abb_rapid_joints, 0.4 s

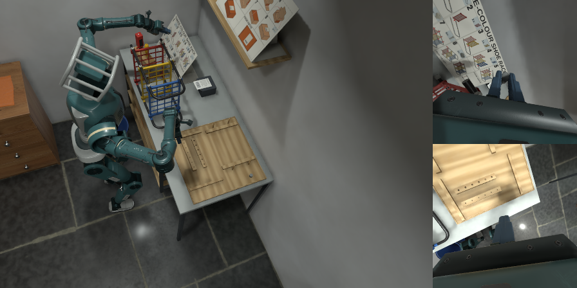R joints 114 46 -111 123 -92 91 -101, 405 -218 305, 18 -27 -95, -10 -96 26, 0. L joints 58 92 -51 102 74 -43 79, 528 518 398, 83 6 -56, 51 -51 70, 15. Torso joints 415. Base. Camera 107 -1060 1854, 27 43 -86, 94 -32 14
T_ROB_R: MoveAbsJ [114.3,45.6,-111.2,123.1,-92.1,90.5,-101.2], vmax, fine, tool0;
T_ROB_R: g_MoveTo 0.0;
T_ROB_L: MoveAbsJ [57.9,92.3,-51.1,102.3,74.2,-42.7,79.2], vmax, fine, tool0;
T_ROB_L: g_MoveTo 15.2;
Set_torso [415.3];
Set_base [0.0,0.0,0.0];

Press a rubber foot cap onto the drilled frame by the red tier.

T_ROB_R: MoveAbsJ [112.6,29.7,-105.0,116.4,-91.7,88.9,-94.4], vmax, fine, tool0;
T_ROB_R: g_MoveTo 0.3;
T_ROB_L: MoveAbsJ [59.5,88.0,-48.6,88.4,94.6,-51.8,63.9], vmax, fine, tool0;
T_ROB_L: g_MoveTo 11.7;
Set_base [-0.1,-0.2,0.0];
